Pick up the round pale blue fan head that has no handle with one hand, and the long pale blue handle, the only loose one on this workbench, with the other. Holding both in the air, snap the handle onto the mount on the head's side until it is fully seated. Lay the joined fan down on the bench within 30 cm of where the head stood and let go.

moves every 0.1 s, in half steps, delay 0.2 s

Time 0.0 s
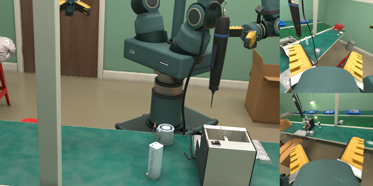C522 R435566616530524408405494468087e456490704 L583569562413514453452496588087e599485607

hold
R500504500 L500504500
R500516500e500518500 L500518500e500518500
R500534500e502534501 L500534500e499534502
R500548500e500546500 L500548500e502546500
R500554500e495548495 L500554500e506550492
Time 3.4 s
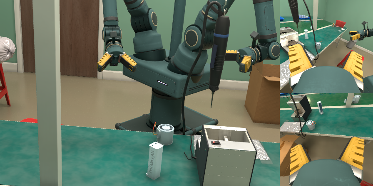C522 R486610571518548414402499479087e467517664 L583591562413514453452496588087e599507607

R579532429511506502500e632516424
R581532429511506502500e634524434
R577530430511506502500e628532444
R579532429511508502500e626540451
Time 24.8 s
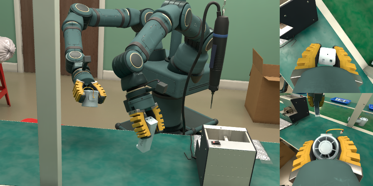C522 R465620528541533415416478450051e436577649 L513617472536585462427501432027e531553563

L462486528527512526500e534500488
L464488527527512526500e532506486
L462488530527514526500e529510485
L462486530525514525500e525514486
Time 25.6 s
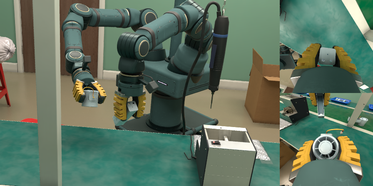C522 R465620528541533415416478450051e436577649 L496611484497600494416495447027e544553558

L462488530527514524500e495538489
L462488530525512525500e491538488
L464492531524510523500e494536491
L465496533521510519500e496530493
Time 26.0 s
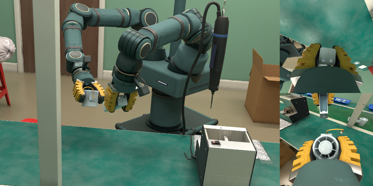C522 R465620528541534415416478450051e436577649 L488608491480597514412488454027e545560555

L470502536516508515500e510516491
L473510540511506510500e525504492
L478512538506504507500e531498490
L482514535e531498492
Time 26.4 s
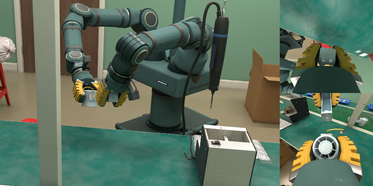C522 R465620528541534415416478450051e436577649 L481608498469591529411483458027e545566553

L488512526e523500494
L492508516e514500497
L496504509
hold
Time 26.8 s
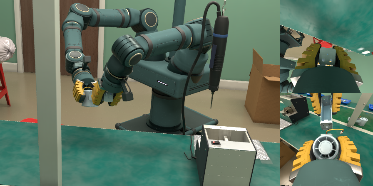C522 R465620528541533415416478450051e436577649 L478610504468590530411482458027e551565552

hold
hold
L497506505
L493512512
L491514515501500498500
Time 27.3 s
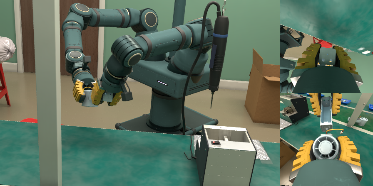C522 R465620528541533415416478450051e436577649 L478611505468590530411482458027e552565551

L493512514
L495510512500502500500
L496504507
hold
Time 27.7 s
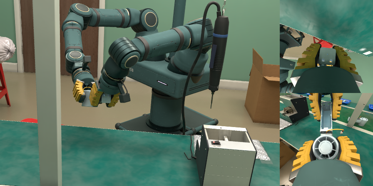C522 R465620528541533415416478450051e436577649 L476613508469590531411483458027e552565551

L495498503
L496498501
L496496501
L497496503
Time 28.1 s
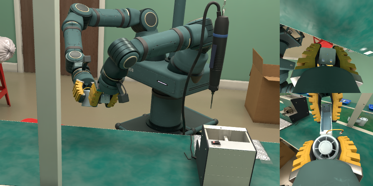C522 R465620528541533415416478450051e436577649 L475614509468590531410483459027e552565551

L497496503498502499500
L495496503497502497500
L494496501497504495500
L495498503497504497500
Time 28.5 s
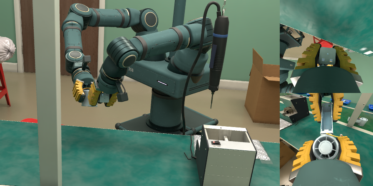C522 R465620528541533415416478450051e436577650 L475613509469590530410483460027e552565552

L497500503497502497500
L499502504
hold
hold
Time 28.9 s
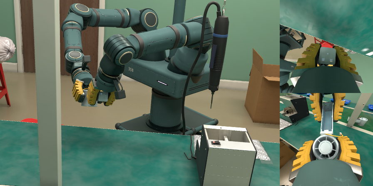C522 R465620528541533415416478451051e436578650 L474613509472592529409484462027e550564552

L499502504
hold
hold
hold
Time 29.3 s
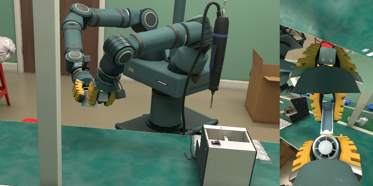C522 R465620528541533415416478450051e436577650 L474613509473592528409484462027e550564552

hold
L498504507
L496504509
L495506512
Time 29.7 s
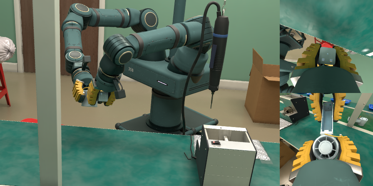C522 R465620529541533415416478450051e436577650 L474613509473592528409484462027e550564552

L493506514
L492508516
L492508516
L492506516
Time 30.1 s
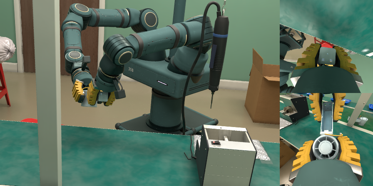C522 R465621529541534415416478450051e436578650 L474613510472592528409484461027e551563552

hold
hold
L493506512
hold
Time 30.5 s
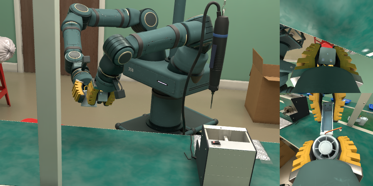C522 R465621529542534415416478450051e435578651 L474613511472592527409484461027e551563552

R508494490500500500500
hold
hold
hold
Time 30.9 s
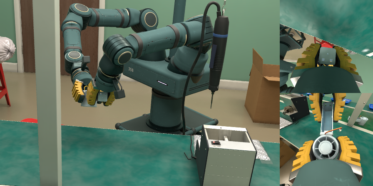C522 R465621529542534416416478450051e435578650 L474614511472592527409484462027e551563552

hold
hold
hold
hold
